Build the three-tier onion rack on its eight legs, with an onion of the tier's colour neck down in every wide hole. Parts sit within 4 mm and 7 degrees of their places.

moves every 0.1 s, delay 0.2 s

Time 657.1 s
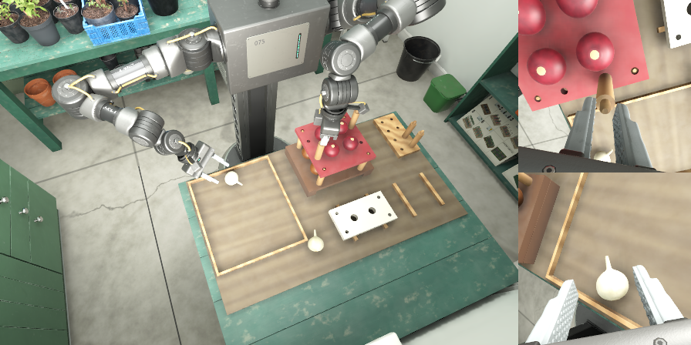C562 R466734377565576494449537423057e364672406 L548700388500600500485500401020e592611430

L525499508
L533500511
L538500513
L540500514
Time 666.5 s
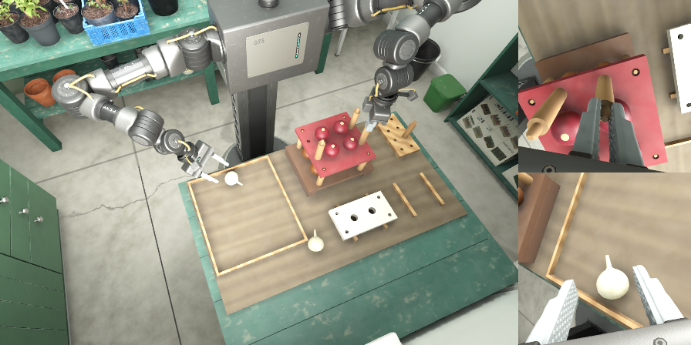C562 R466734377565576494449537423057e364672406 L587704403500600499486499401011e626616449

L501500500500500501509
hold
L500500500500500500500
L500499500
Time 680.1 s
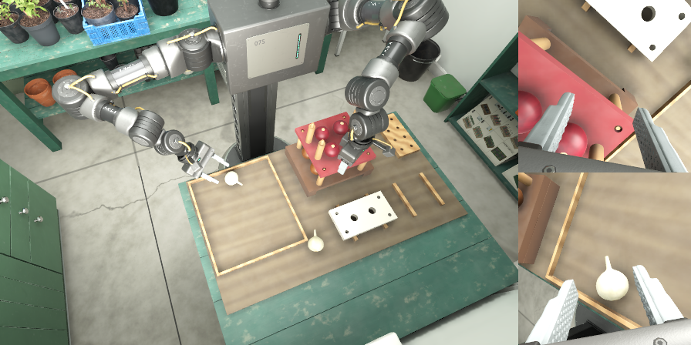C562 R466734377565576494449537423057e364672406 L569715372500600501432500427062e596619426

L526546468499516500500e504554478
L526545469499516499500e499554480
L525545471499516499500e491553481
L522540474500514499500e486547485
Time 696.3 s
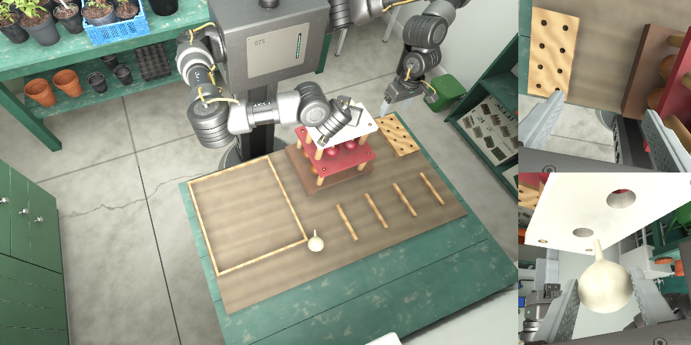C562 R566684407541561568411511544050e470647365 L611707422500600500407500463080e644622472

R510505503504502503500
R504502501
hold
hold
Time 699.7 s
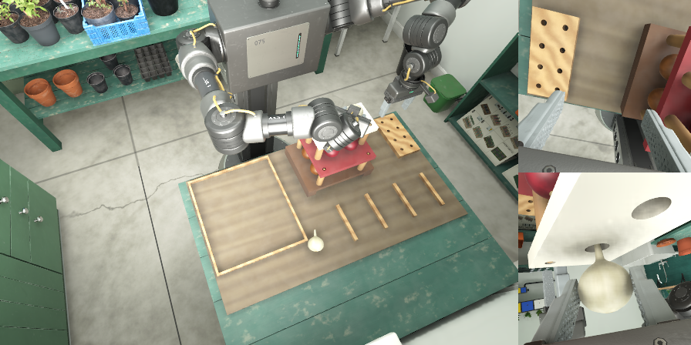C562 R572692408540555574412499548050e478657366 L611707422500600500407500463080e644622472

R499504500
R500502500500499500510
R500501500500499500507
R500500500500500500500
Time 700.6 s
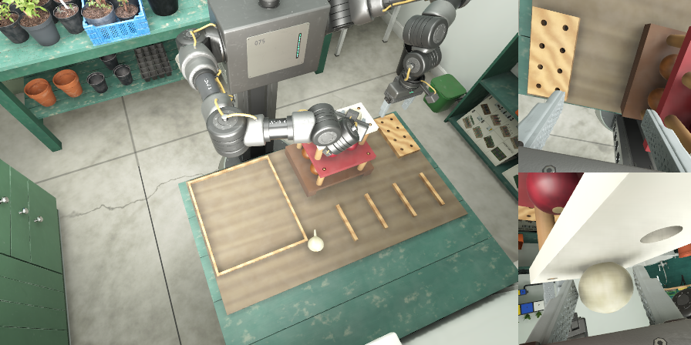C562 R572696408539555574412499547057e479659366 L611707422500600500407500463080e644622472

R491491477495499498500e490478500
R487488468493499498500e489474501
R484490462491498498500
R484495460489498497500
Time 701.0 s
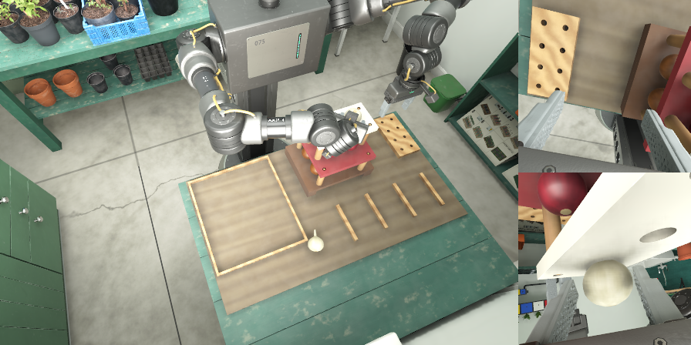C562 R571694403539556572412502547057e477654366 L611707422500600500407500463080e644622472

R485499459488497497500
R486500460488497497500
R486501461488497498500
R486503461488497498500
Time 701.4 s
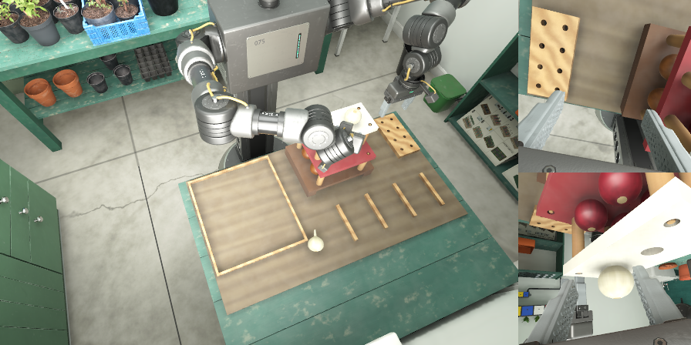C562 R564692388540564565411512543057e473644367 L611707422500600500407500463080e644622472

R486506461488497498500
R486512460488497498500
R486521460487497498500
R485530460487497498500
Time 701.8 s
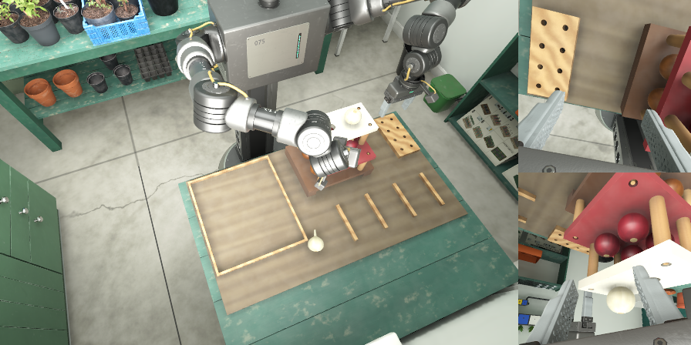C562 R560692374540572557410520538057e472637369 L611707422500600500407500463080e644622472

R486538460488496498500
R485544459488496499500
R486546460488496499500
R486546461487497499500
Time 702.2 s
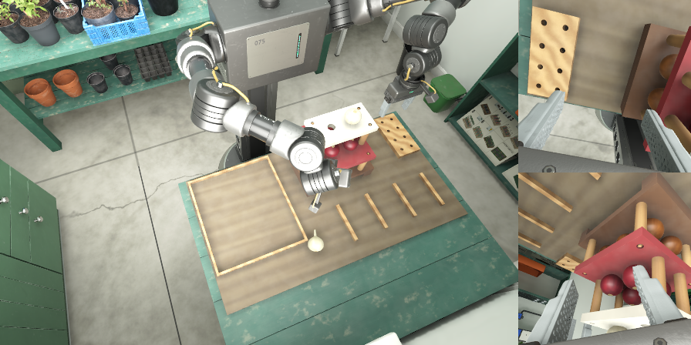C562 R553703356540580545409529528057e472638369 L611707422500600500407500463080e644622472

R486547461487496499500
R486546460488496499500
R486545460488496499500
R486545461488497500500
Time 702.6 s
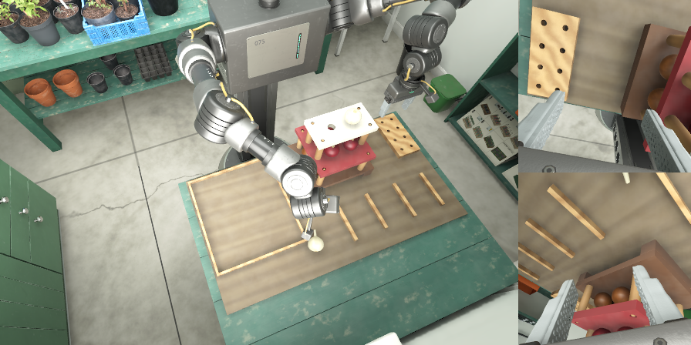C562 R548722340539586533408534518057e474647367 L611707422500600500407500463080e644622472

R488540465489497500500
R490533472491497500500
R493523480493498500500
R495515487495499500500
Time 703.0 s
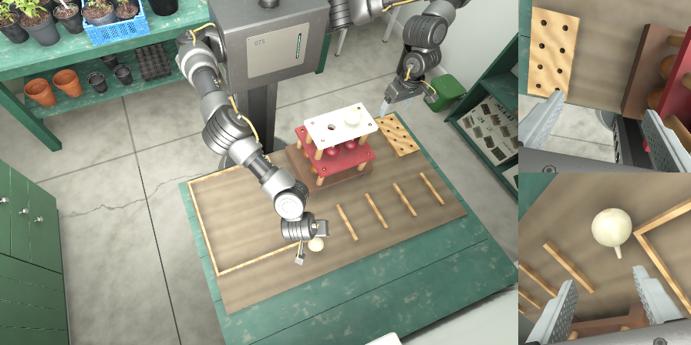C562 R543739325538590522407537507057e478658366 L611707422500600500407500463080e644622472

R498506494
hold
hold
hold
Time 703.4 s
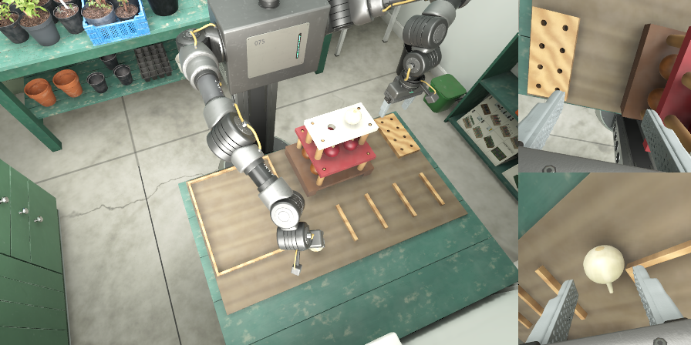C562 R540746319537591517407537502057e480664366 L611707422500600500407500463080e644622472

R504507501
R507515503
R510522505500501500500
R510522505
R509519504
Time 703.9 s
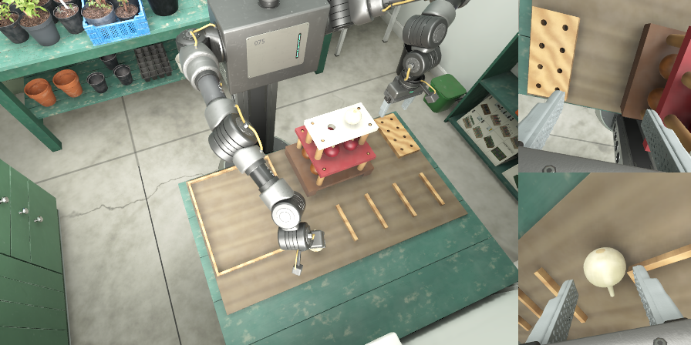C562 R542749320537591516407537502057e481667366 L611706422500600500407500463080e644622472

R506515503
R504511502
R503507501
hold
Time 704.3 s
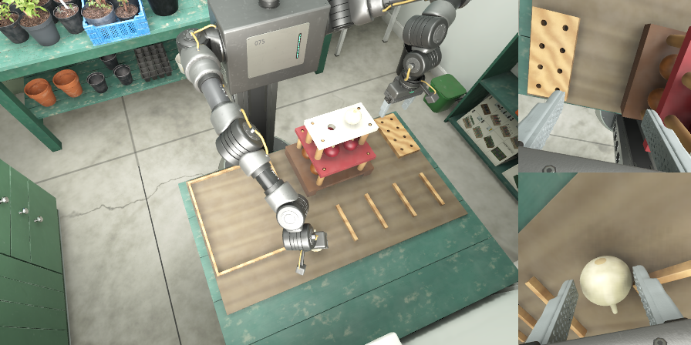C562 R545756321537591516407537503057e485673368 L611707422500600500407500463080e644622472

hold
hold
R499500500500500500487
hold
hold
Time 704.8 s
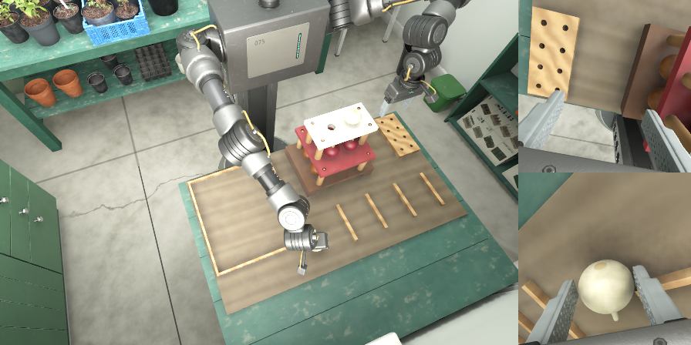C562 R546758321537591516407537503057e486675368 L611707422500600500407500463080e644622472

hold
R500498500
R500493500500500500493
R500485502500499499504
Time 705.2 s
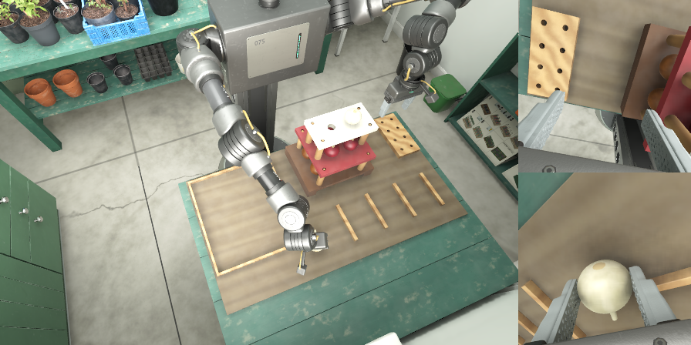C562 R546758321537591516407537503050e486675368 L611707422500600500407500463080e644622472

R500475504500498498500e491481496
R501464509499495496500e483472493
R502455514498491494500e475463492
R503449520497488492500
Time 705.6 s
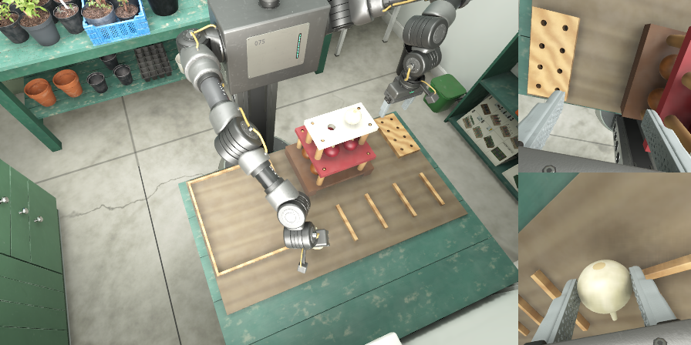C562 R546752322539591516408539502050e484671367 L611707422500600500407500463080e644622472

R503448524496486489500
R503448527495484488500
R503448528495483487500
R504448528494483487500
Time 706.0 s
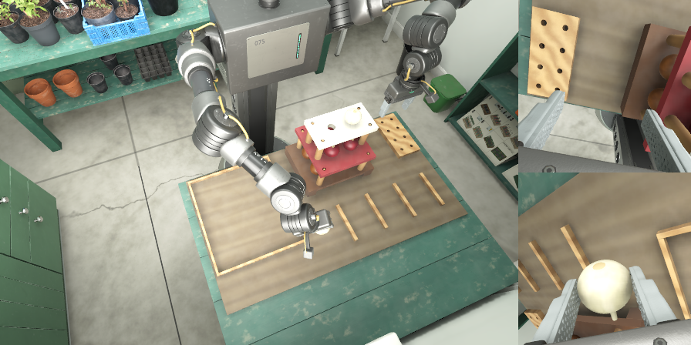C562 R547732330547587519414549485050e471655364 L611707422500600500407500463080e644622472

R505448527494484487500
R505447528493485486500
R504447528493485486500
R503449528492485486500
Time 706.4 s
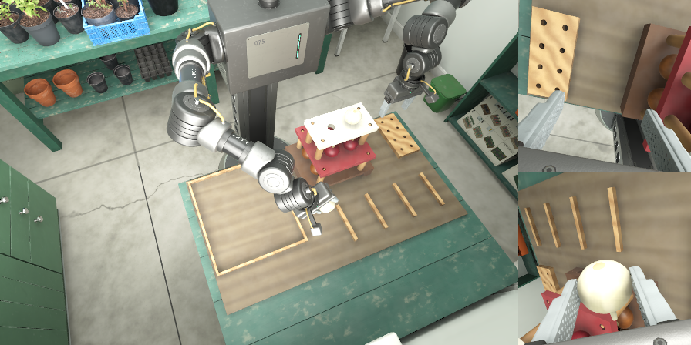C562 R549712341556579523430561462050e458643364 L611707422500600500407500463080e644622472

R503452528492485486500
R504460528492486486500
R504469527491487486500e480492504
R504479527491488486500e482497502
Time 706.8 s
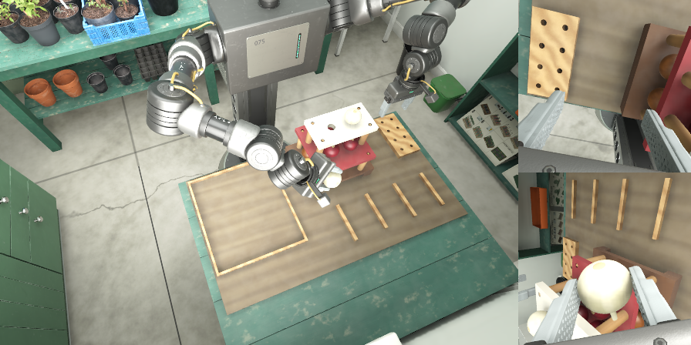C562 R550692352566570527452567443050e447636366 L611707422500600500407500463080e644622472

R504489527490488486500e483505499
R504495527490488485500e484510497
R503498527489488485500e486511497
R503498527489489485500e487509498
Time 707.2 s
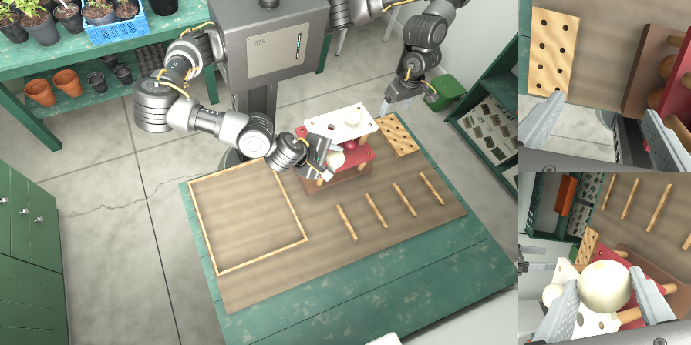C562 R552685363574561529476565428050e440634366 L611706422500600500407500463080e644622472

R503497527489490485500
R503498527489491485500
R503498527488491484500
R503498527488491484500
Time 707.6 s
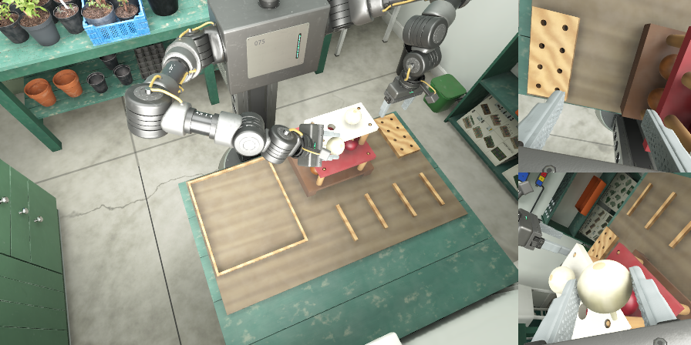C562 R553684374581550532500555416050e435638366 L611707422500600500407500463080e644622472

R503497527488492485500
R503497527487493485500
R503497527487493484500
R503498528487494484500e501512497
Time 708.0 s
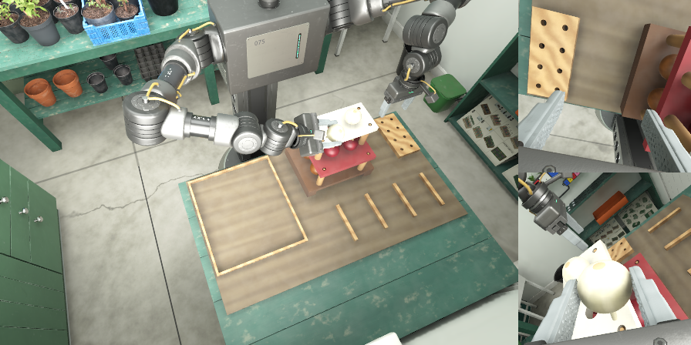C562 R555683384586538534520538410050e432643364 L611707422500600500407500463080e644622472

R503500527487494484500
R502503525487495486500
R502506521489496488500
R501507516492498490500
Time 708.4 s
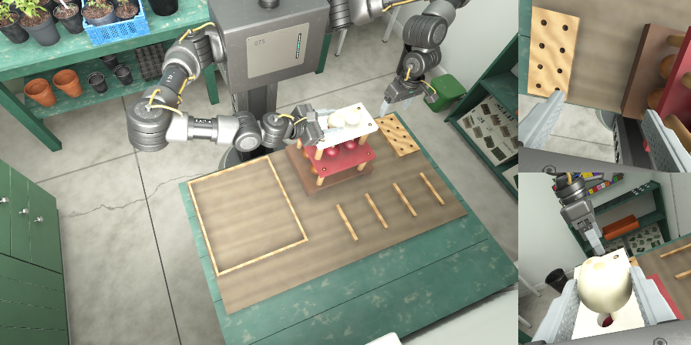C562 R556683395590525536533515407050e432648363 L611707422500600500407500463080e644622472

R501506511495498493500
R500503506497499496500
R500501503
hold
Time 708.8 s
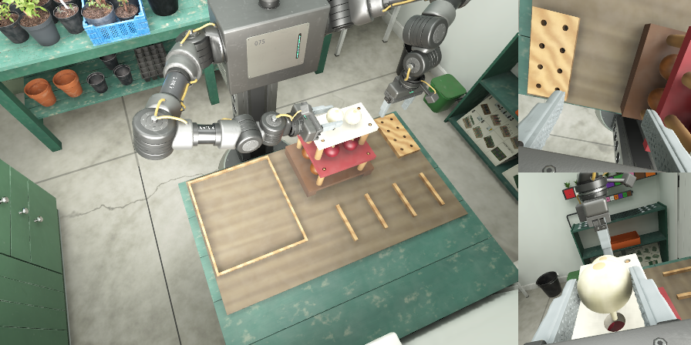C562 R556685401591518537537501407050e433655361 L611707422500600500407500463080e644622472

hold
R500508500
R499515500499500500500
R499520500
R499519500
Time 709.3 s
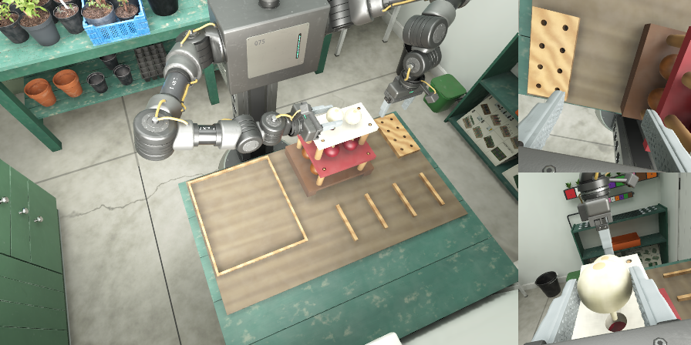C562 R556686401591517537537500407050e434656361 L611707422500600500407500463080e644622472

R500516500
R500511500
R500506500
R499505500500500501510
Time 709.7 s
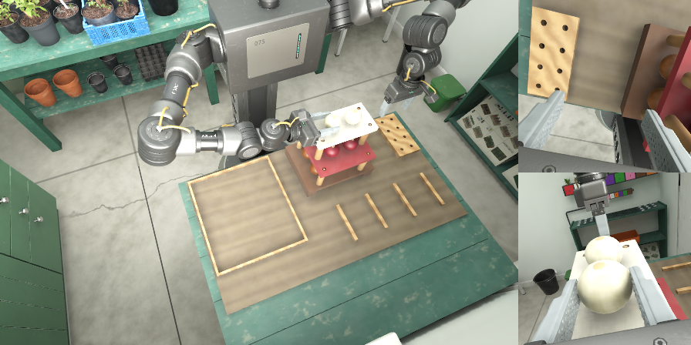C562 R556694401591518536537499407050e434662360 L611707422500600500407500463080e644622472

R499504500500500502507
hold
R499501499
hold
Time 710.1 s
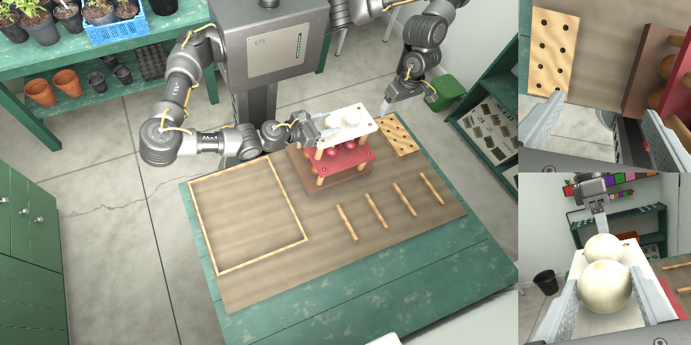C562 R556695401591518536537499407057e434663360 L611707422500600499407500463080e644622472

hold
hold
hold
hold
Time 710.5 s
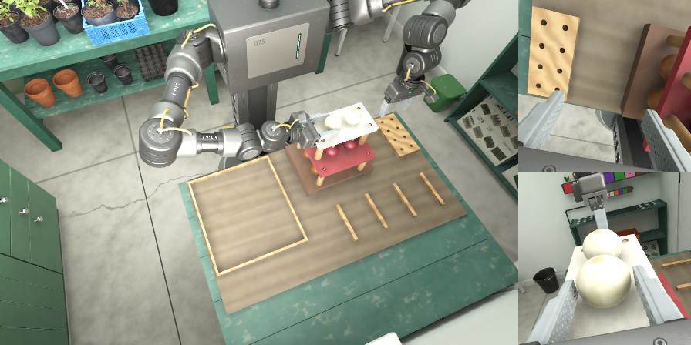C562 R556695401591518536537500407057e434663360 L611707422500600500407500463080e644622472

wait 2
R499495500e501494501 L504495503
R497490500e496489501 L510490506
R491480499499500501500e491480504 L519482511
R484473498499500503500 L527477516e502488531
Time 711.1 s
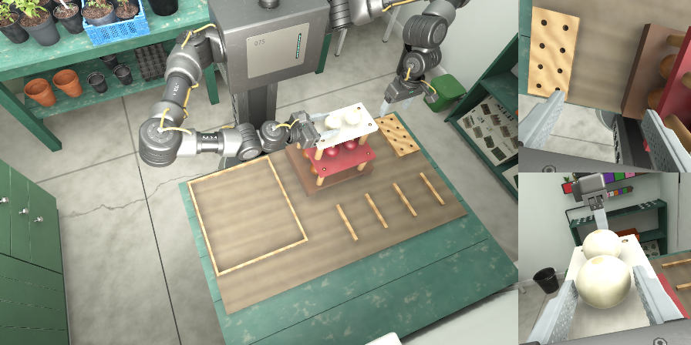C562 R556695401591518536537500407057e434662360 L611706422500600500407500464080e644622473

R474466496498500506500 L531479520e501488535
R464466495496500508500 L530484519e503494531
R455472494495500511500 L524492515e504501521
R451482494495500514522 L516497509
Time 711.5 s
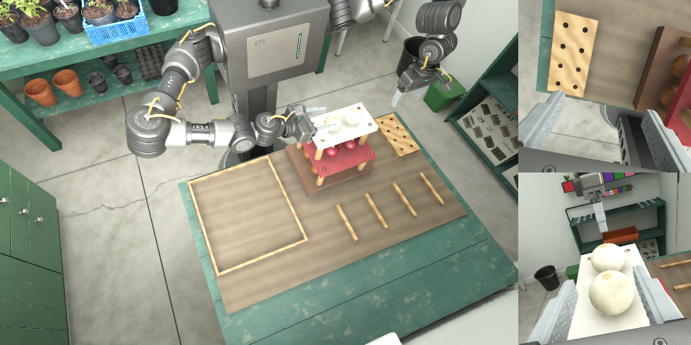C562 R550685400591522536537500407057e427652363 L621698428500600499407500463080e646618484

R450492494495500515500 L508500504
R451500495494500515500
R456503496495500514500
R464503497496500512500e476486520
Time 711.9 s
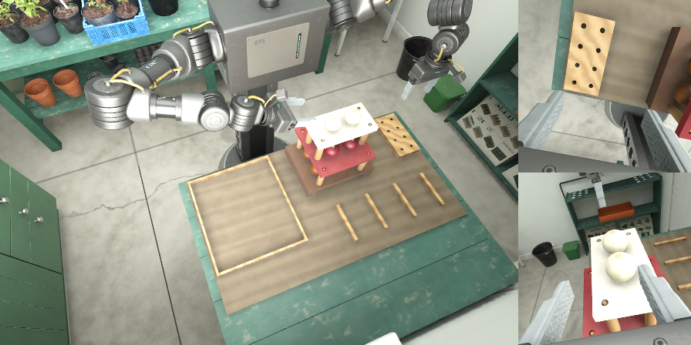C562 R532677397586539534537500407074e409637373 L628696432500600499407499464080e647619491

R475503498497499508500e485489515
R485502499498499505500e491494509
R493502499499500503500
hold
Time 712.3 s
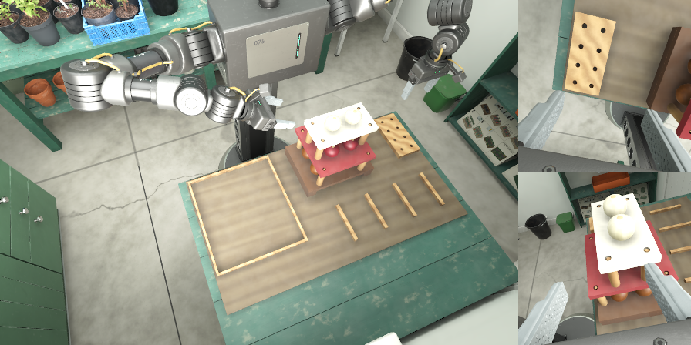C562 R517678396578554531537499407079e398632381 L628696432500600500407500463080e647619491

hold
hold
hold
hold
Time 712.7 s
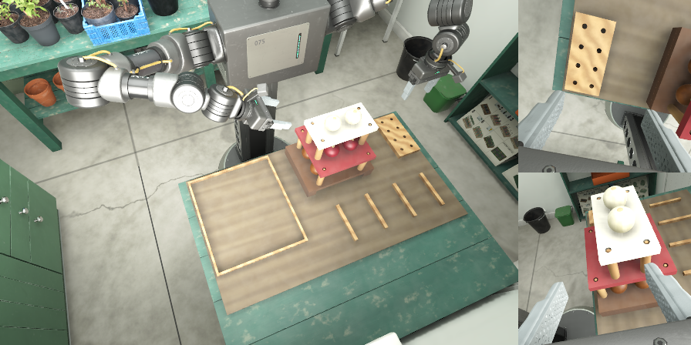C562 R515678396577556530537500407079e397632382 L628696432500600500407500463080e647619491

hold
hold
hold
hold
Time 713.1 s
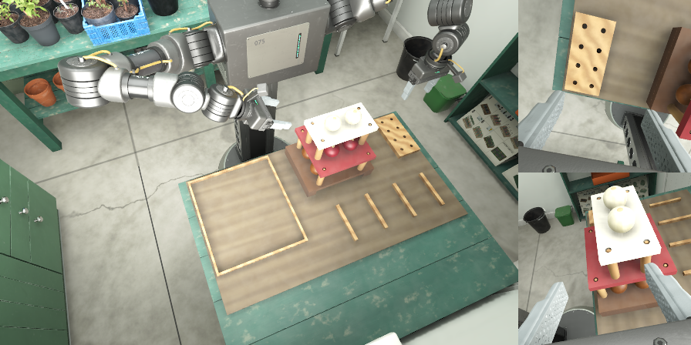C562 R515678396577556530537500407079e397632382 L628696432500600500407500463080e647619491

hold
hold
hold
hold
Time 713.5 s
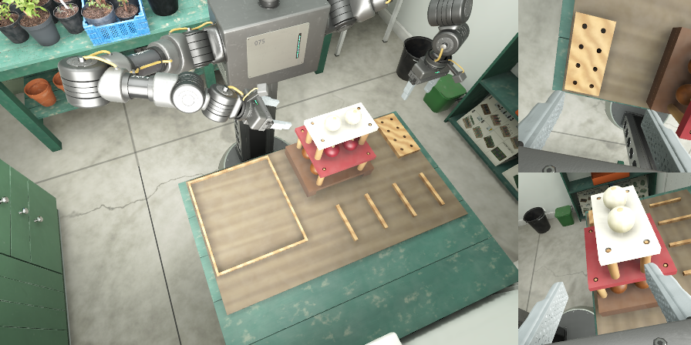C562 R515678396577556530537500407079e397632382 L628696432500600500407500463080e647619491

done
